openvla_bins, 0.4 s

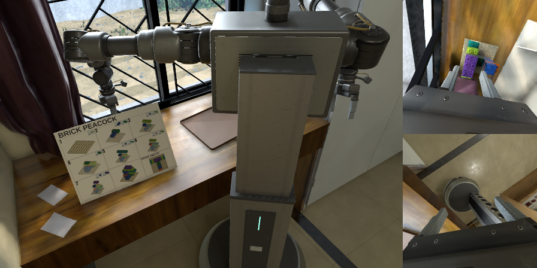R 573 -90 1197, -1 95 32, 22 31 -93, 110. L -418 -95 1399, 5 78 62, 48 53 -70, 47. Base. Camera 924, -5 -78 -63

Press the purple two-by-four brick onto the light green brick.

128 128 128 128 128 128 255 179 94 108 129 128 128 203 128 128 128
